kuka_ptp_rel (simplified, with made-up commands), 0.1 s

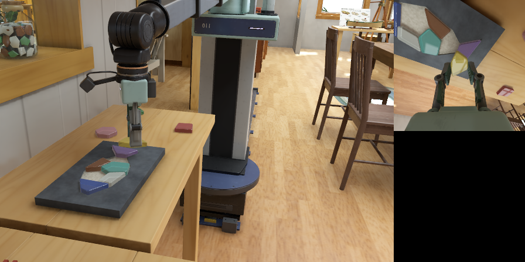R joints 5 81 218 212 0 -81 57, 925 -84 65, 0 0 -100, -89 -46 0, 36. Torso joints 639. Camera 1594 184 357, -92 -17 -36, -20 98 4

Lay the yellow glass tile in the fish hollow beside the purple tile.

PTP_REL {A1 0.19, A2 -0.06, A3 3.9, A4 3.9, A5 -0.15, A6 0.16, A7 4.87}
GRIP(23.3)
